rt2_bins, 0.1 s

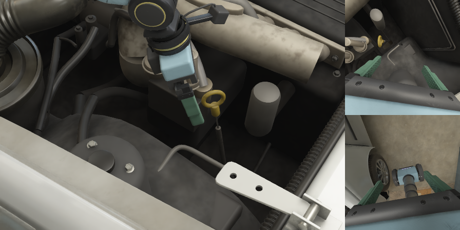R 422 6 1098, 0 0 -100, 0 -100 0, 110. L 348 707 949, 31 10 -94, 64 -76 13, 110. Camera 652 181 1736, -32 49 -82, 82 57 2

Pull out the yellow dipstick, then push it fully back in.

0 128 128 128 128 128 128 0 120 139 120 132 127 133 0
